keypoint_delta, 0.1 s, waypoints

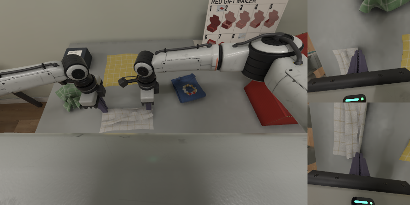R -25 539 263, 1 100 -8, -6 8 99, 2. L -235 539 248, 1 100 -8, -6 8 99, 2. Base. Head 0 62. Camera 565, 0 88 47, 100 0 0

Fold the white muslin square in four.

R500473501499500504500499495 L501473500498499497498500506 B500500500 E496495
